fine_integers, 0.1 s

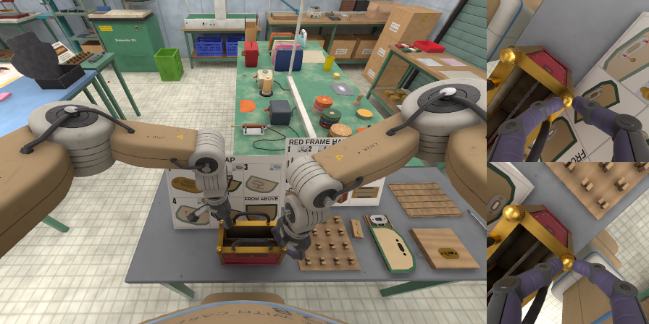R 269 -122 163, 0 0 -100, -74 -68 0, 10, tips 0 -14 145, 0 13 145. L 352 70 164, 0 0 -100, 73 68 0, 9, tips 0 13 145, 0 -13 145. Base. Head 0 48. Camera 95 0 730, 67 0 -74, 0 -100 0
26903,-12194,16287,-28745,12624,53,1008,0,-1371,14500,0,1297,14521,35190,6977,16368,12582,28771,16,879,0,1266,14485,0,-1274,14532,0,0,0,-9,8365

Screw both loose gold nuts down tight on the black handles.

26925,-12108,16261,-24582,19524,59,0,0,881,13333,0,-1931,12668,35118,6945,16336,19497,24625,1,0,0,-969,13200,0,2055,12528,1,-15,-1,-2,8366
